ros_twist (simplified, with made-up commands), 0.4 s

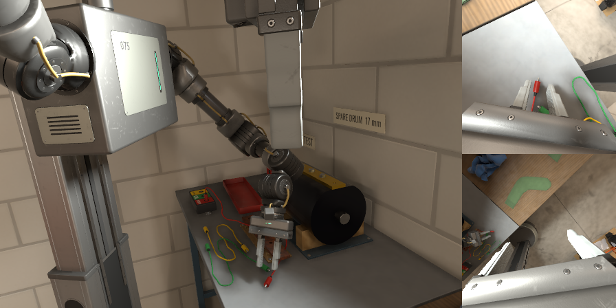R 476 -418 534, 0 0 -100, 0 -100 0, 110. L 385 42 63, -12 -45 -89, -97 26 0, 32. Base. Camera 486 -689 577, -22 94 -26, 97 21 -9

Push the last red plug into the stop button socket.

right_twist: {linear: {x: 0.000, y: 0.000, z: 0.000}, angular: {x: 0.00, y: 0.00, z: 0.00}}
right_gripper: {position: 0.110}
left_twist: {linear: {x: 0.003, y: 0.001, z: -0.084}, angular: {x: 0.05, y: -0.02, z: 0.02}}
left_gripper: {position: 0.032}
cmd_vel: {linear: {x: 0.000, y: 0.000}, angular: {z: 0.000}}
